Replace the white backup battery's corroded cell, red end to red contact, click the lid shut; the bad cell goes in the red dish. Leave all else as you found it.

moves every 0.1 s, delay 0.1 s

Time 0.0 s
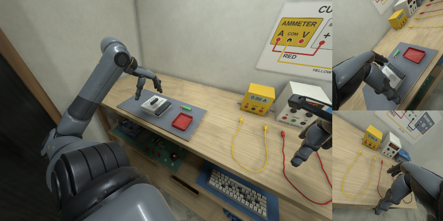C539 R591570296499600500580501560096t517487622i529606624m506607625r482607621e610532201 L480571371500600501420501440096t517513622i529394623m506393625r482393621e414584312

hold
R500498500 L500498500
R500494500e500494500 L500494500e500494500
R500489500e500488500 L500489500e500489499
R500484499e500484500 L500484499e500484499
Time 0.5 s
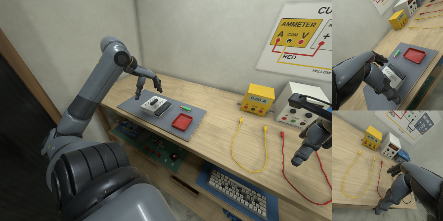C539 R591569296499600499580501560096t517487622i529606624m506607625r482607621e610533201 L480570371501600501420501440096t517513622i529394623m506393625r482393621e414585312

R500480499e500481500 L500479499e500480500
R500475500e500477500 L500475500e500477502
R500474500e499477500 L500475500e500477502
R500478500e500479500 L500478500e500479501
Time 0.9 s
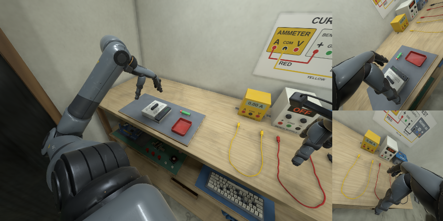C539 R591568296499600500580501560096t517487622i529606624m506607625r482607621e610533201 L480569371500600501420501440096t517513622i529394623m506393625r482393621e414585312

R500480500e500480500 L500480500e500480500
R500480500e500480500 L500480500e500480500
R500481500e500480500 L500481500e500481500
R500480500e500480500 L500480500e500481500
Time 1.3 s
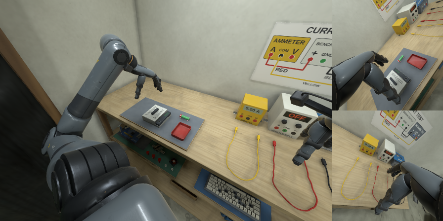C539 R591568296499600499580501560096t517487622i529606624m506607625r482607621e610532201 L480569371500600501420501440096t517513622i529394623m506393625r482393621e414585313

R500480499e500481500 L500480500e500481499
R500480499e500480500 L500480500e500480499
R500480500e500479500 L500480499e500479499
R500478500e500478500 L500478499e500478500
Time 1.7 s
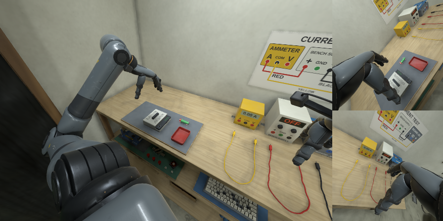C539 R591568296499600499580501560096t517487622i529606624m506607625r482607621e610533201 L480569371501600501420501440096t517513622i529394623m506393625r482393621e415585313

R500477500e500478500 L500477500e500478501
R500479500e500479500 L500479500e500479500
R500480500e500480500 L500480500e500480499
R500479500e500479500 L500479500e500479500
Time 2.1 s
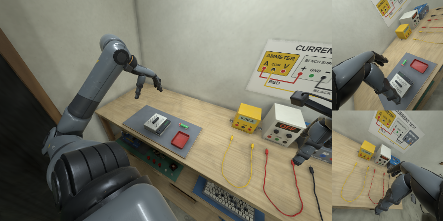C539 R591568296499600499580501560096t517487622i529606624m506607625r482607621e610532201 L480569371500600501420501440096t517513622i529394623m506393625r482393621e415585313

R500479500e500479500 L500479500e500479500
R500481500e500480500 L500481500e500480499
R500485500e501481500 L500484500e499482497
R500490499e501486499 L500489499e499487497
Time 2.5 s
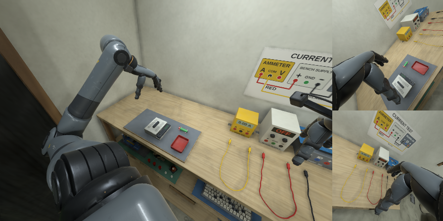C539 R591569296499600500580501560096t517487622i529606624m506607625r482607621e610533201 L480570371501600501420501440096t517513622i529394623m506393625r482393621e415585312

R500495499
L500499500
hold
hold
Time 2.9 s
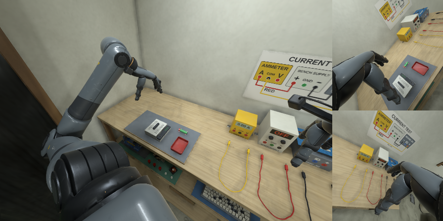C539 R591570296499600499580501560096t517487622i529606624m506607625r482607621e610532201 L480571371500600501420501440096t517513622i529394623m506393625r482393621e414585312

hold
hold
B494500496
B481500487
B466501477
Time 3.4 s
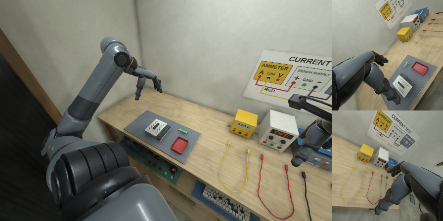C539 R591570296499600499580501560096t517487622i529606623m506607625r482607621e609532201 L480571371500600500420501440096t517513622i529394623m506393625r482393621e414584311

L496497495 B455501468
B447502464
B444502462
R500500500 B445502463
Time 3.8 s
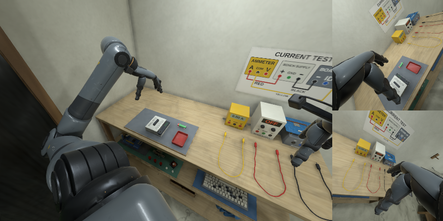C539 R591570296499600499580501560096t517487622i529606623m506607625r482607621e610532202 L480571371500600501420501440096t517513622i529394623m506393625r482393621e414584312

B452501469
B463501476
B476501485
R503502504 L502501502
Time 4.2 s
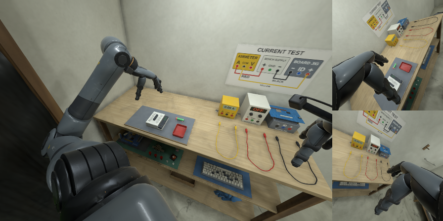C539 R591569296500600500580500560096t517487622i529606623m506607625r482607621e611532202 L481570371501600501420501440096t517513622i529394623m506393625r482393621e415584313

R504502504 L503501503 B499500507
B501500518
L501501502 B501500529
R496498499 L496499499 B500500539
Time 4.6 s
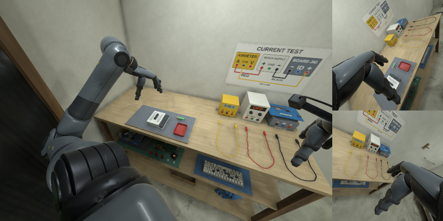C539 R591570296499600499580501560096t517487622i529606623m506607625r482607621e609532201 L480571371500600501420500440096t517513622i529394623m506393625r482393621e413584311

R496498499 L495499498 B500500548
R498499500 B500500556
B500500563
B500500569
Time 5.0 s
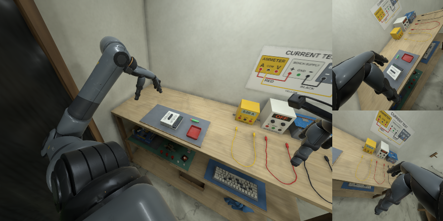C539 R591570297499600500580501560096t517487622i529606623m506607625r482607621e610532202 L480570371501600501420501440096t517513622i529394623m506393625r482393621e415585312

L499500500 B500500574
R498499500 B500500577
B500500579
B500500578
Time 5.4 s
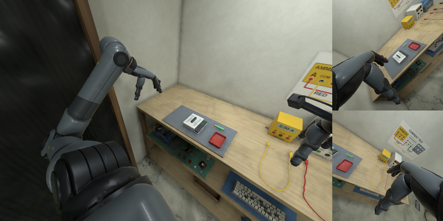C539 R590570297499600499580501560096t517487622i529606623m506607625r482607621e610532202 L479571371500600501420501440096t517513622i529394623m506393625r482393621e414585311

B500500577
B500500573
B500500569
B500500562
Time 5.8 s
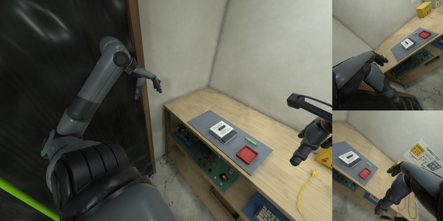C539 R590570297499600499580501560096t517487622i529606623m506607625r482607621e610532202 L479571371501600501420501440096t517513622i529394623m506393625r482393621e414585311

B500500554
B500500545
L502499499 B500500536
R501500498 B500500526
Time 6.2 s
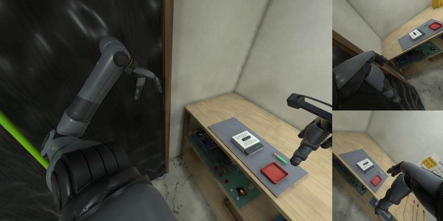C539 R591570297499600499580501560096t517487622i529606623m506607625r482607621e610532202 L480571371501600501420501440096t517513622i529394623m506393625r482393621e415585311

L502500500 B500500515
R502500498 L502500500 B501500503
R502500499 B510500491
B523500478
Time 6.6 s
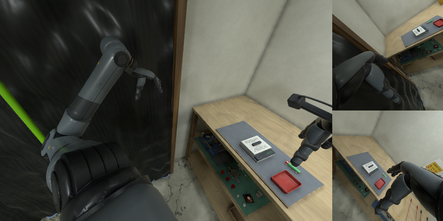C539 R591570296500600499580501560096t517487622i529606623m506607625r482607621e610532201 L480571371501600501420501440096t517513622i529394623m506393625r482393621e415584312

L505501502 B537499466
R507504503 L508502504 B548498456
B555498451
B558497450
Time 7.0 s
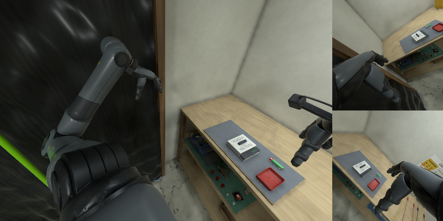C539 R591569296500600500580500560096t517487622i529606623m506607625r482607621e611532201 L481571371501600501420501440096t517513622i529394623m506393625r482393621e416585312

B558497450
B553498454
L499499498 B544498464
B533499472
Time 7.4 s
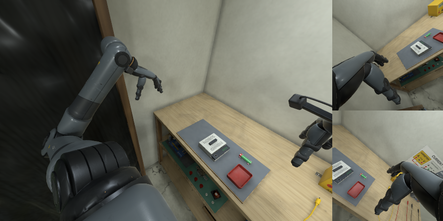C539 R591570296499600499580501560096t517487622i529606623m506607625r482607621e609532201 L480571371500600500420500440096t517513622i529394623m506393625r482393621e414584312

B520500484
R495497498 L494498497
hold
hold
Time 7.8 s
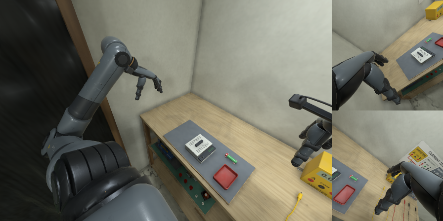C539 R590570296499600499580501560096t517487622i529606623m506607625r482607621e608532201 L480571371500600500420500440096t517513622i529394623m506393625r482393621e413584311

hold
hold
hold
hold
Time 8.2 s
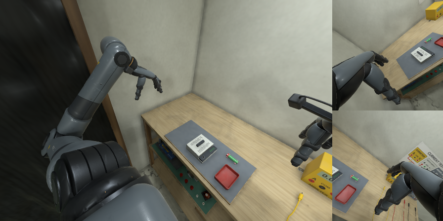C539 R591570296499600499580501560096t517487622i529606623m506607625r482607621e610532201 L480571371501600501420501440096t517513622i529394623m506393625r482393621e415584312

hold
hold
hold
hold
